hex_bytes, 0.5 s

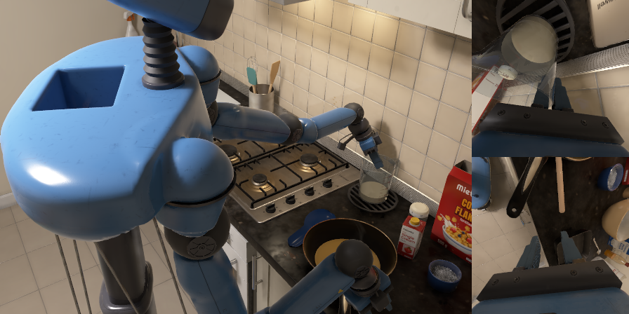R 310 881 686, 38 91 14, 79 -40 47, 42. L 502 939 1379, 49 86 -13, 14 8 99, 12. Base. Camera 1066, -1 55 84, 100 2 0

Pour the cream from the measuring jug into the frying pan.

8008008008008008008CC77A7AC6B07FA7F37F4FEF800800800
